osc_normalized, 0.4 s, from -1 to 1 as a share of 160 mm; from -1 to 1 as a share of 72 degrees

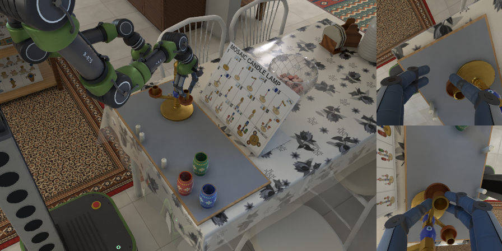R 578 -21 957, -11 -14 -98, -98 -17 14, 18, tips 0 -18 145, 12 18 146, -12 15 146. L 506 207 918, 0 0 -100, 85 -53 0, 35, tips 0 27 145, 12 -25 147, -12 -26 147. Base. Camera -29 -922 1892, 40 57 -72, 84 -54 3

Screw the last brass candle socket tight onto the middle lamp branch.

[-0.009, -0.002, 0.029, 0.000, 0.000, 0.000, 0.96, 0.000, 0.000, 0.000, 0.000, 0.000, 0.000, 0.000, 0.000, 0.000, 0.000, 0.000, 0.000, 0.000, 0.000, 0.000, 0.44, 0.000, 0.000, 0.000, 0.000, 0.000, 0.000, 0.000, 0.000, 0.000, 0.000, 0.000, 0.000]
